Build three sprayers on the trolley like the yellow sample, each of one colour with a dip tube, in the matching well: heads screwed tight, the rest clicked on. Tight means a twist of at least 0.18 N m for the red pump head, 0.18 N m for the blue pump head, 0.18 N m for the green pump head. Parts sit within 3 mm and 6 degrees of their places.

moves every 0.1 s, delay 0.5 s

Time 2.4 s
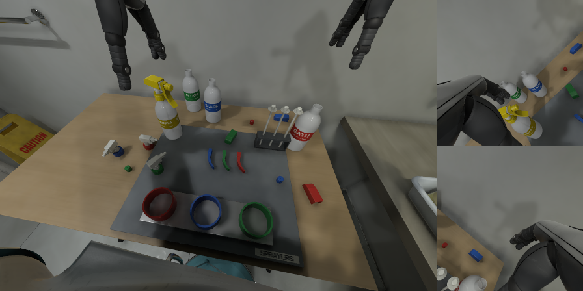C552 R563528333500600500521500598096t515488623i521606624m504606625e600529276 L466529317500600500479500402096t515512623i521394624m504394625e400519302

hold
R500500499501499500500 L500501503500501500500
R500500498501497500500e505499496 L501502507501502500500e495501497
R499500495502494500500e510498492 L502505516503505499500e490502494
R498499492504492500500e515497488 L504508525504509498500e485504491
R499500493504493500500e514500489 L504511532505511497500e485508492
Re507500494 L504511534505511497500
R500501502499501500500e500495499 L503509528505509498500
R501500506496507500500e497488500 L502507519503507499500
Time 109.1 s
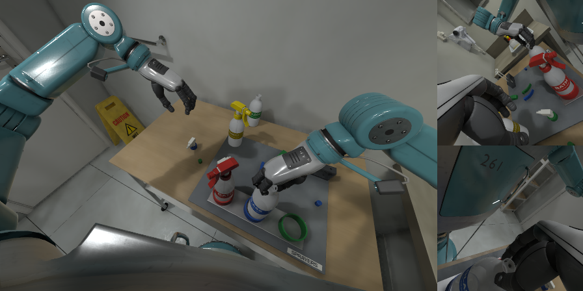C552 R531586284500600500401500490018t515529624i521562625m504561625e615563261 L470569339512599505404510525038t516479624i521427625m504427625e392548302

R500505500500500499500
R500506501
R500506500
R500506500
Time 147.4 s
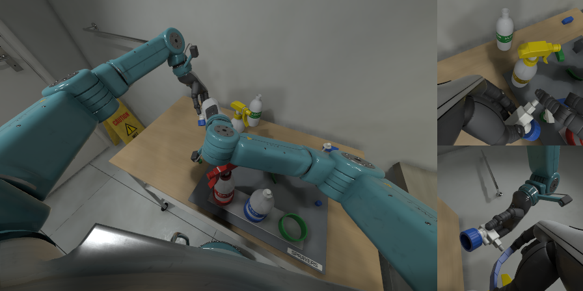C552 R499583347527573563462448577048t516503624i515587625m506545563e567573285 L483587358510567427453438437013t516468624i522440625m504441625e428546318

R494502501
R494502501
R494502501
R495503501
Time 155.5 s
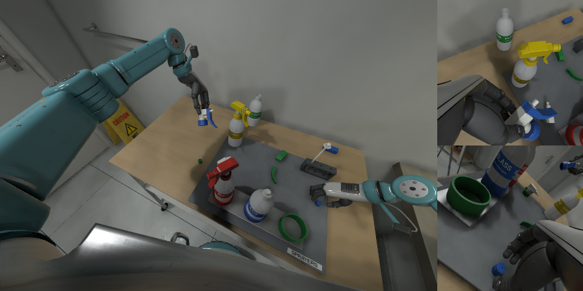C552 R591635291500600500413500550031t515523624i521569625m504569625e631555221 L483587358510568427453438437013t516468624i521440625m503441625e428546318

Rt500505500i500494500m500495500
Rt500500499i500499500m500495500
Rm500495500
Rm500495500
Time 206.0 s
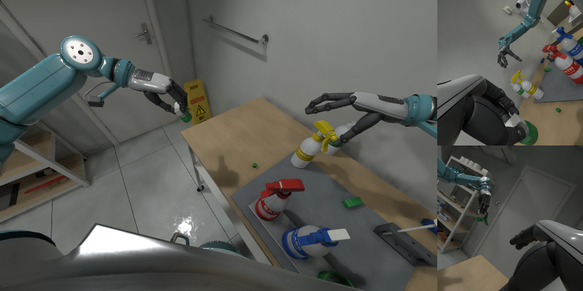C552 R569569319446583512434449556096t515488623i521604625m504606625e628558235 L469569339540591513408539511014t515471624i521440624m504444625e381555289

R477531510497501490500m500488500
R472537512497502487500t499509499i501496498m500488500 Lt498490497m500507497
R471540513497502486500t499510500i501494499m500488500
R470541513497502486500t500512500i500489500m500488500
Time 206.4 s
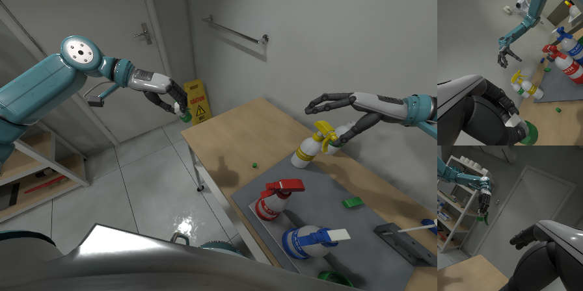C552 R569569319447584512434450556096t515488623i521604625m504606625e628558235 L469569339540591513408539511014t515471624i521440624m504444625e381555289

R470542513497502486500t500506500i500487500m500489500
R470542514497502485500t500503500i500489500m500495500
R470542514496502485500t500502500i500495500m500496500
R473544512497502487500t500503500i500497500e476510528
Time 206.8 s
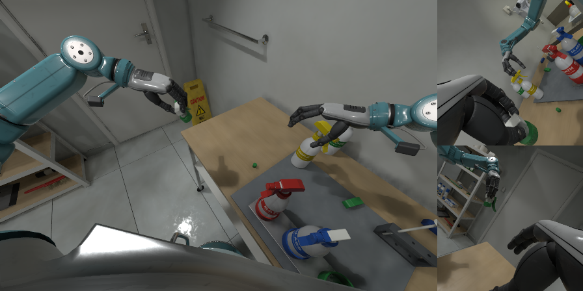C552 R560582323459591509429462559072t515505624i521592625m504592625e625561242 L469569339540591513408539511014t515471624i521440624m504444625e381555289

R478545509498502488500t500502500
R486545506498502491500t500506499i500495499m500497499
R493543503498501493500t500501500i500499500m500499500
R498533501499501495500i500501500
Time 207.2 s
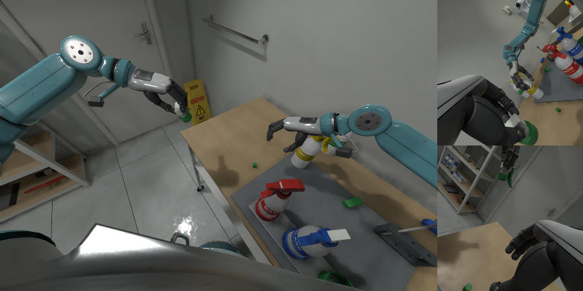C552 R549599329479598505424480562050t515514624i521579625m504579625e618566254 L469569339540591513408539511014t514471624i521440624m504444625e381555289

R499521500
R500510500
hold
hold
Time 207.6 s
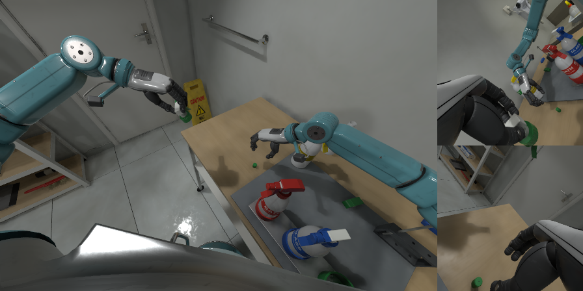C552 R540618333495600501424496565044t515517624i521576625m504577625e608571264 L469569339540591513408539511014t514471624i521440624m504444625e381555289

R500500500
hold
R500503500t500505500i500496500m500495500 Lt499486496i499505498m501509496
R500509500500500499500 Lt499485496
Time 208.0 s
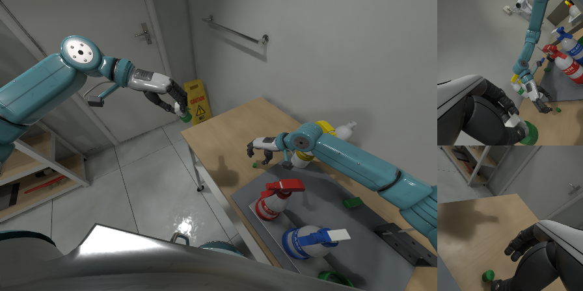C552 R540628333500600500425500566044t515517624i521576625m504576625e605574264 L469569339540591513408539511014t514471624i521440624m504444625e381555289

R501517500t500505500i500496500m500495500 Lt500484496i499506498m501510496
R501524499t500504500i500496500m500495500
R500524499t500504500i500496500m500495500
R500519500t500504500i500496500m500495500
R500512501t500504500i500496500m500495500
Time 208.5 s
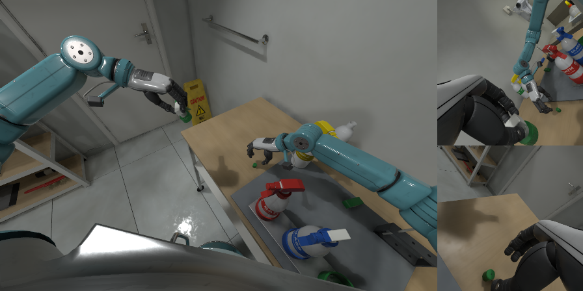C552 R540629333500600500425500566040t515519624i521575625m504574625e605575264 L469569339540591513408539511014t514471624i521440624m504444625e381555289

R500505500t500504500i500496500m500495500
Rt500505500i500496500m500495500
Rt500505500i500496500m500495500
Rt500505500i500496500m500495500
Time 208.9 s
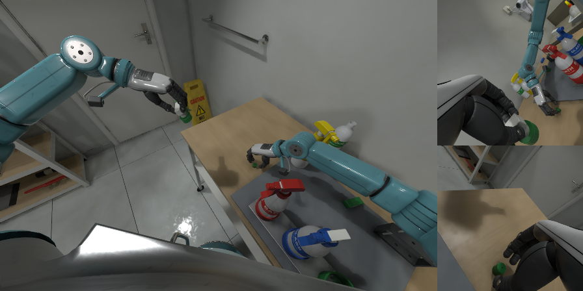C552 R540638333500600500425501566030t515524624i521570625m504568625e603578263 L469569339540591513408539511013t514470624i520441624m504444626e381555289

Rt500505500i500496500m500495500
Rt500505500i500496500m500495500
Rt500500499i500495500m500497500
Rt500506498i500497499m500498499
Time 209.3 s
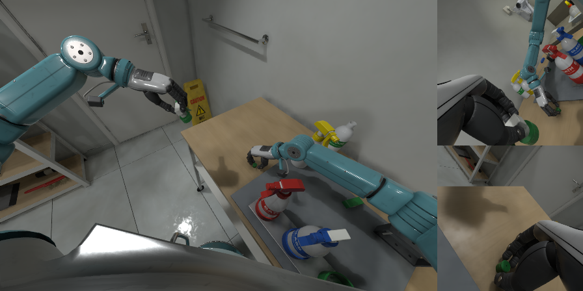C552 R540640333500600500425500566020t515529625i521565625m504562625e602579263 L469569339540591513408539511013t514470624i520441624m504444626e381555289

Rt501513496i500494498m500497498
Rt502519494i499492496m500496497
Rm500495497 L501501500
R500496500t501514496i499491497 L504504498503500500500
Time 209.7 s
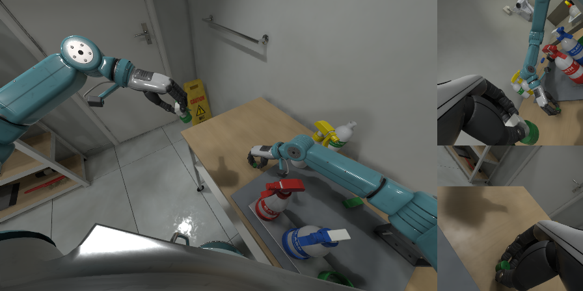C552 R540640333500600500425500566012t515533625i521562626m504557626e603579263 L469569339540591513408539511013t514470624i520441624m504444626e381555289

R499490500t500511497i500492498m500496499 L509510495506501501500
R497478501498501500500 L517518491511501502500
R494469502495502500500 L524527488515501503500
R488461504491504500500m501496498 L528531486518501503500
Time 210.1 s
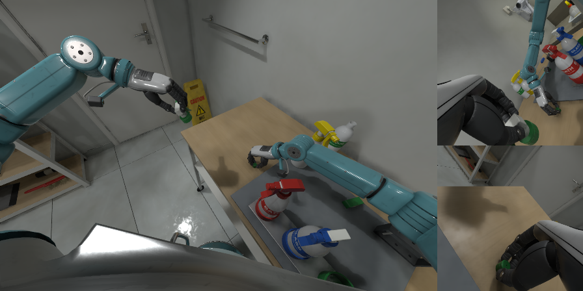C552 R540640333500600500425500566009t516535624i521561625m504557625e603579263 L469569339540591513408539511013t514470624i520441624m504444626e381555289

R481457504486505500500e487478527 L530533485519502503500
R474456505483507499500 L530533484520502503500
R470457506482508499500 L530534484520502503500
R468458506482508500500 L531534484520502502500i500505499m500511495
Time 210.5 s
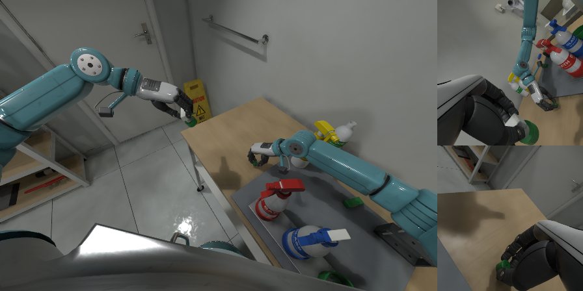C552 R539634333500600498425502566009t515535624i522561625m504557625e603578264 L474575337538590523408535516013t514470624i520441624m504444626e381556289

R467460506482507500500 L531534484520502502500
R467462506483507499500t501512496i499491497 L530534485520502503500
R469466505484507499500m500496498 L530534486520502503500
R476478500487506500500t501513496 L529533486519502503500
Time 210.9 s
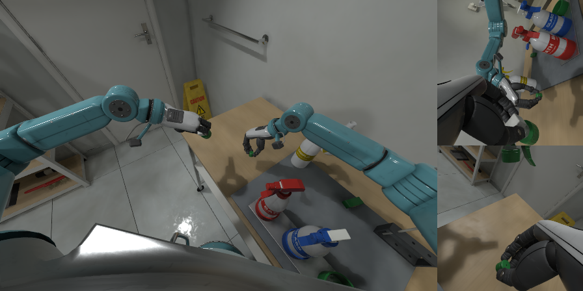C552 R531617334500598478431516571009t515535624i522561625m504556625e598569274 L486588332535582546407525526013t514470624i520441624m504444626e383561288

R483492495491504500500i499490497 L527531487518501503500
R491502493 L520524490514501503500
R497506494 L513516493509500502500
R499506497500500500500t502513495 L506508497504500501500
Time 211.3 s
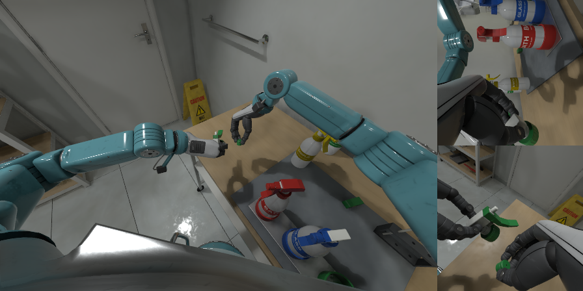C552 R517600336497589455439534572009t515535624i522561625m504556625e583560286 L499602326534567566407514535013t515470624i520440624m503444626e390575288

R500503499
hold
hold
R499500500499499498500
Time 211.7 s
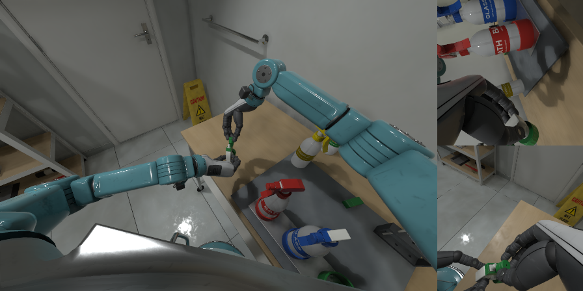C552 R511596334494584445442542570009t515535624i522561625m504556625e575556290 L509612322534552579408502538013t515470624i520440624m503444626e400591281

R498500499499498496500
R497501499
R499503499 Lt499484495m501511494
R500503498
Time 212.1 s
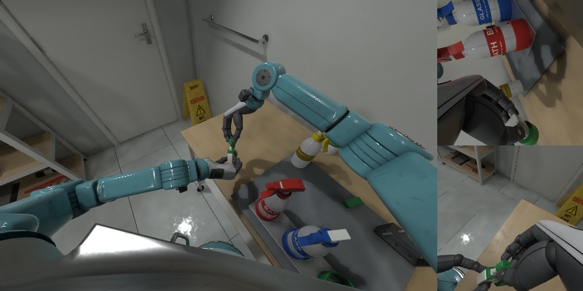C552 R511597333494583445442542570009t516535624i522561625m504556625e575558289 L510614321534550580408501538013t515470624i520440624m503444626e402593280

R501503498
R500504498
R500504498
R500504497
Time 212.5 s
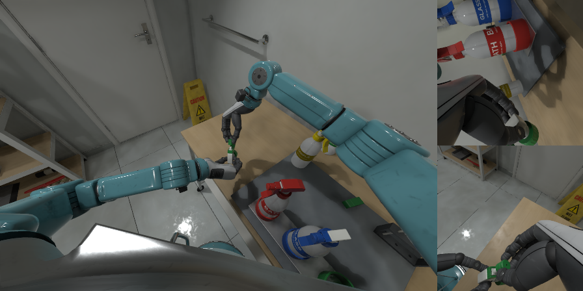C552 R510598333498583444443545569009t516535624i522561625m504556625e573557290 L510614321534550580408501538013t515470624i520440624m503444626e402593280

R501503498
R500503498
R500502499 L500499501501500500500
Rt501513496i499489496
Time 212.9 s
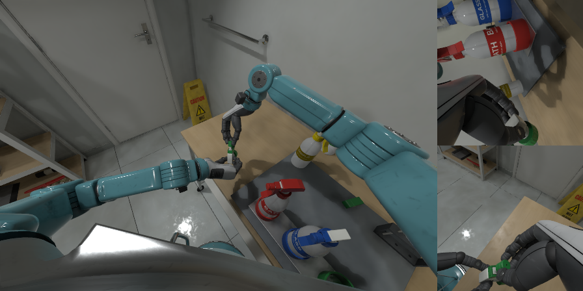C552 R510599332498583444443545569009t516535624i522561625m504556625e574558290 L510614321534550580408501538013t514470624i520440624m503445626e402593280

Rt501515495i499487495m500496498
L500499500
R500502499t502519493i499486494m501494498 Lt498481494i500508497m502512494
R500504497t502520493i499485494 Lt498480493
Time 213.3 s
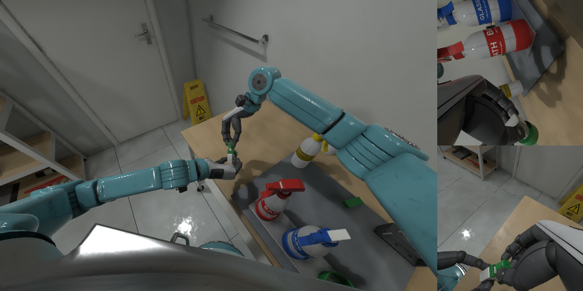C552 R510600331498583445443545569008t516535624i522561625m504556625e574558289 L510614321534551580408501538013t515470624i520440624m503445626e402593280

R500506496 Lt498479493
R500507495m500495498
R500508495
R500509494e504502498
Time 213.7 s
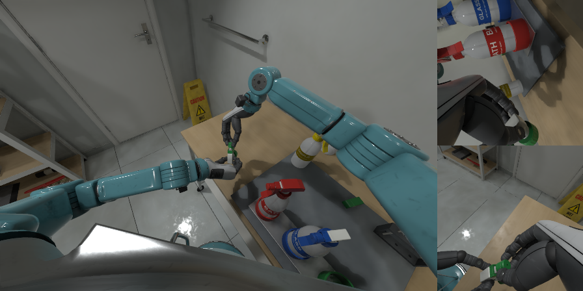C552 R510600331498583444443545569008t515535624i522560625m504556624e574558289 L510614321534550580408501538013t515470624i520440624m503445626e402593280

R500509495
hold
R500501499
R500493504
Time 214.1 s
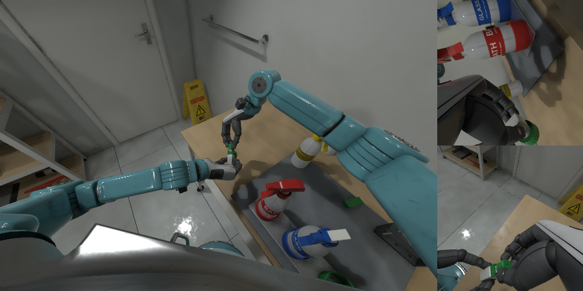C552 R510602330498583445443544569007t515536624i522560625m504555625e575559289 L510614321533550580408501538013t515470624i521441624m505444626e402593280

R500491505
R500494504t504520492i498485494
hold
hold
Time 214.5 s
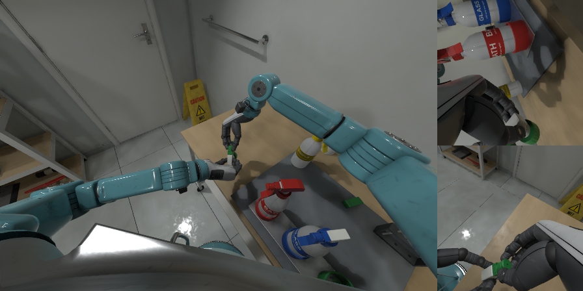C552 R510604330498583445443544569007t514536624i522560625m504554625e576560288 L510615321533551580408501538013t516470624i521441624m505444626e402594279

R499498501
R500500500500500500500
hold
hold
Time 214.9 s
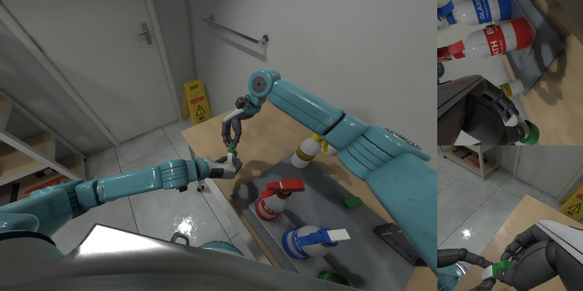C552 R511601331498583444443545569007t515535624i522560625m504555625e575559289 L510613321534549580408501538013t514470624i521441624m505444626e402593280

hold
R499498501t504517494i498487495m500496498
R499497502t502507498i499494498m500498499 Lt499481494i500506498
R499496503t500499500i501500500m500501500
R500495503i501501500 Lt499482494i500505498
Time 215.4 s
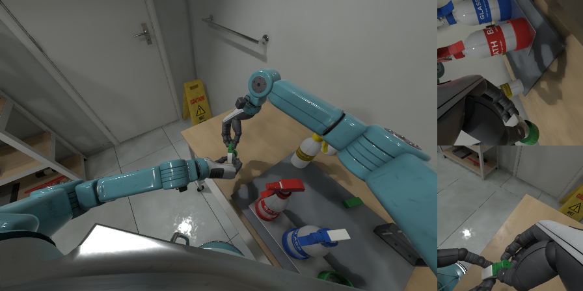C552 R511602331498583444443545568007t515535624i522560625m504555625e575559289 L510613321534550580408501538013t514470624i521441624m505444626e402593280

R500489507t500499500i500502500m500502500 Lt499483495
R501483510t500499500i500502500m500502500 Lm499512494
R505475512501501499500t500496500i500505500m500507500 Li500504499
R511468513502502499500t500490500i500511500m500514500
R520461511504504499500t500485500i499515500m500516500 Lt499484495
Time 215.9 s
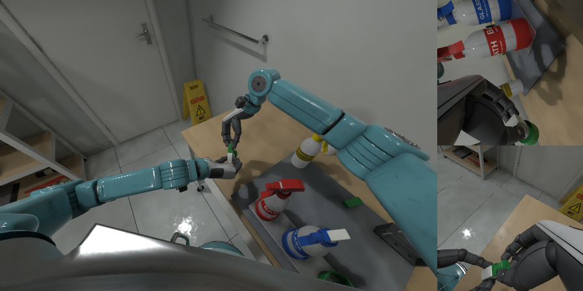C552 R511601331498583444443545568010t515533624i522561625m504556625e574558289 L510613321534550580408501538013t514470624i521441624m505444626e402593280

R528458507505506498500t500483500i499517500m500517500
R533457505506507497500i499510500m500512500
R535459505506507497500i500503500
R540467505506508498500e528481492
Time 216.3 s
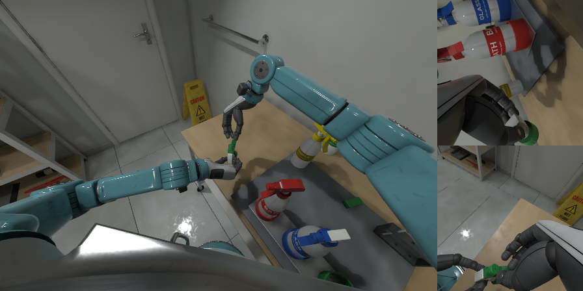C552 R512593336498584445444545570017t515531624i522565625m504560625e573554291 L510614321534550580408501538013t514470624i521441624m503445626e402593280

R545477506506508498500e531487488
R550488507506507498500e531493486
R553496508506507497500
R555500508506507497500
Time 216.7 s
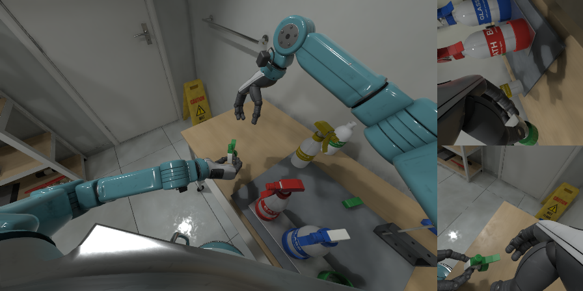C552 R523576339496588452451540577051t515514624i521582625m504579625e580546290 L510614321534550580408501538013t514470624i521440624m503445626e402593280

R556500508506507498500
R556500508506507498500
R555500508506508497500
R555500508506508497500
